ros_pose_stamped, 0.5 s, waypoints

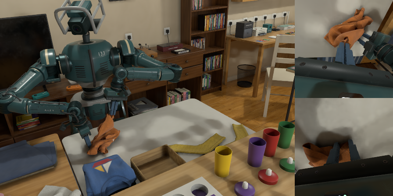R 356 -94 776, -3 15 -99, -98 -18 0, 25. L 343 50 915, 6 -30 -95, 17 -94 30, 3. Base. Camera 1443 -96 1496, -87 26 -42, 31 95 -6
right_pose: {position: {x: 0.3562, y: -0.0939, z: 0.7758}, orientation: {x: -0.766, y: 0.639, z: 0.058, w: 0.048}}
right_gripper: {position: 0.0247}
left_pose: {position: {x: 0.3434, y: 0.0499, z: 0.9149}, orientation: {x: 0.984, y: 0.087, z: 0.018, w: 0.152}}
left_gripper: {position: 0.0026}
base: {forward: 0.0000, left: 0.0000, turn_left: 0.000}

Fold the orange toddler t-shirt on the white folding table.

right_pose: {position: {x: 0.3565, y: -0.0926, z: 0.7708}, orientation: {x: -0.766, y: 0.639, z: 0.058, w: 0.048}}
right_gripper: {position: 0.0198}
left_gripper: {position: 0.0052}
base: {forward: 0.0000, left: 0.0001, turn_left: 0.000}
